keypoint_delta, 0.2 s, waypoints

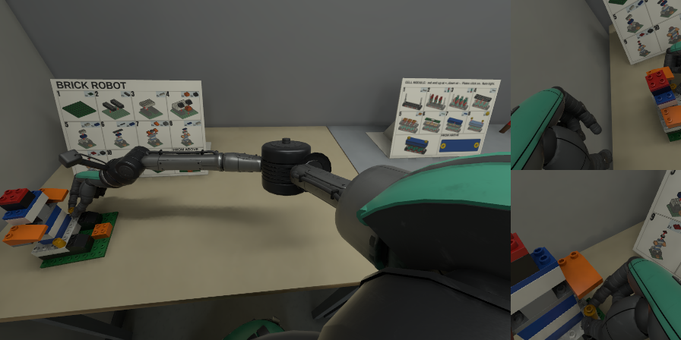R -429 426 279, -47 70 -54, -75 1 67, 4, tips 15 33 124, 16 58 126, 7 45 63, -10 43 56, -22 42 51. L -510 246 116, 1 100 0, 48 -1 -87, 11, tips 15 -28 124, 15 -66 125, 6 -43 74, -10 -40 66, -21 -39 60. Base. Head -34 40. Camera 490, 3 69 72, 100 -5 0

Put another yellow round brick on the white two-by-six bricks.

R500502498497500503503500497t501517495i503483493m500500500r500499500l501499501 L500500500497499505502499497t500500500i500500500m500500500r500500500l500500499 B500500500 E501500
